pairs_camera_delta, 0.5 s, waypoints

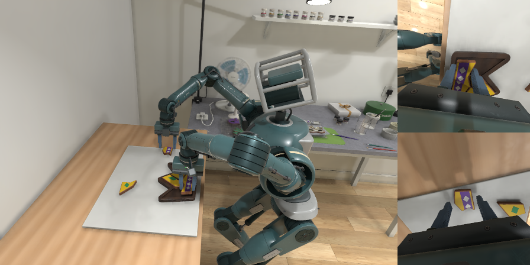R -152 64 1199, -5 87 49, 100 7 -2, 58. L -43 206 944, -6 87 49, -100 -9 4, 36. Base. Camera 695, 6 -87 -49

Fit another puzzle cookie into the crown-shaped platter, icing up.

R: position x=-1 y=+14 z=+7 rotation rx=+0.3 ry=-0.3 rz=+0.4 grip=-7 | L: position x=-1 y=+13 z=+7 rotation rx=+0.0 ry=+0.1 rz=+0.0 grip=-4 | base forward=+0 left=+0 turn_left=+0.0
